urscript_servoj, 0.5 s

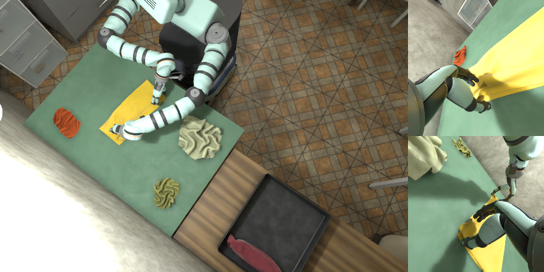R joints 124 20 -75 99 101 -122 142, 517 132 29, 3 -2 -100, 100 6 3, 51, tips 13 7 105, 18 71 105, 3 71 105. L joints 114 45 -73 49 139 -74 -29, 760 92 29, 8 -2 -100, -29 96 -4, 50, tips 13 -8 105, 18 -70 105, 3 -71 105. Torso joints 39. Base. Camera 798 600 1245, -20 -15 -97, -57 82 -1
servoj([2.1700, 0.3471, -1.3033, 1.7321, 1.7642, -2.1273, 2.4732]) # right
rq_move(94) # right
set_thumb([0.013, 0.007, 0.105]) # right
set_index([0.018, 0.071, 0.105]) # right
set_middle([0.003, 0.071, 0.105]) # right
servoj([1.9858, 0.7843, -1.2727, 0.8617, 2.4239, -1.2998, -0.5144]) # left
rq_move(96) # left
set_thumb([0.013, -0.008, 0.105]) # left
set_index([0.018, -0.070, 0.105]) # left
set_middle([0.003, -0.071, 0.105]) # left
set_torso([0.039])
set_base([0.000, 0.000, 0.0000])

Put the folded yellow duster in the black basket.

servoj([2.1310, 0.5070, -1.1951, 1.8516, 1.7902, -2.1196, 2.3379]) # right
set_middle([0.004, 0.071, 0.105]) # right
servoj([2.0564, 0.9167, -1.3416, 1.0712, 2.3476, -1.2418, -0.2402]) # left
set_index([0.017, -0.071, 0.106]) # left
set_base([0.000, 0.000, 0.0001])
